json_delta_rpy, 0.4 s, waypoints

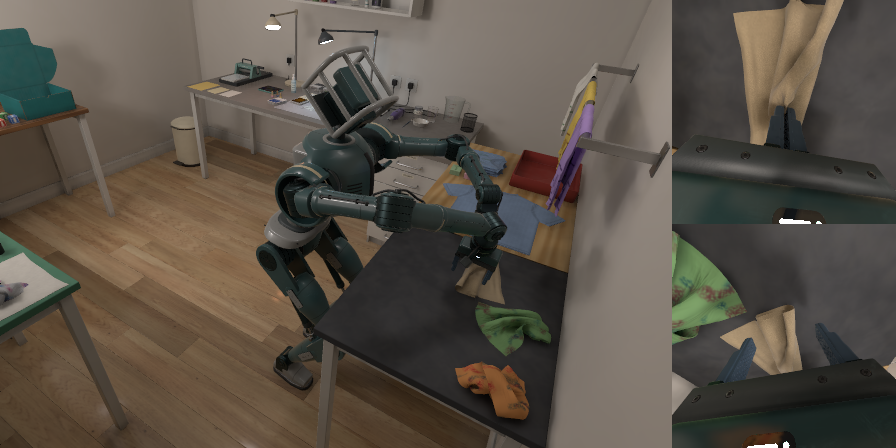R 519 -25 836, -8 21 -97, -100 0 8, 84. L 527 114 813, 20 -21 -96, -98 1 -20, 3. Base. Camera 576 -1011 1592, -39 73 -57, 86 50 6

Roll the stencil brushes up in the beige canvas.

{"right": {"position": {"x": 1.5, "y": -1.2, "z": -3.3}, "rotation": {"roll": -0.4, "pitch": -0.6, "yaw": 0.0}}, "left": {"position": {"x": 5.0, "y": -0.5, "z": -3.8}, "rotation": {"roll": 0.1, "pitch": 3.5, "yaw": 0.0}, "grip": 0.01}, "base": {"forward": -0.1, "left": 0.0, "turn_left": 0.0}}
